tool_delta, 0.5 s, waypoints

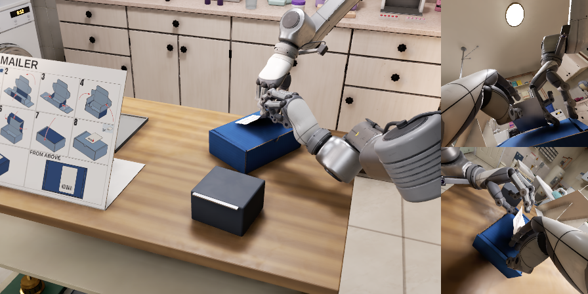R 151 528 1082, 0 100 0, -63 0 -77, 23, tips 15 31 134, 26 71 135, 7 70 135, -11 44 72. L 127 476 991, -63 29 72, 30 95 -12, 17, tips 16 -34 134, 26 -67 136, 6 -68 135, -11 -43 71. Base. Camera 1410, 1 51 86, 100 -1 0

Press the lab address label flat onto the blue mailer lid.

R501500503500500500501t500500500i500500501m501502501r500500500 L504482498500500500501t500501500m500501500r500500500 B500500500
